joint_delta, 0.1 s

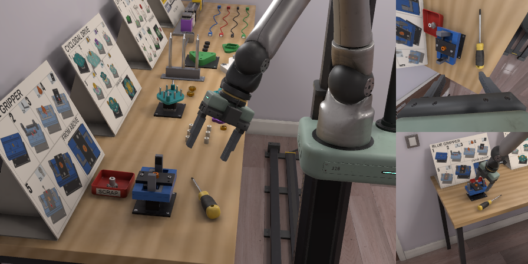R joints 38 10 -8 129 -14 16 -54, 351 -346 164, 24 -37 -90, -29 85 -43, 80. Torso joints 492. Camera 1626 -270 765, -91 -7 -40, -10 99 4

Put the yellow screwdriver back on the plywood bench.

R600480582519624455365500
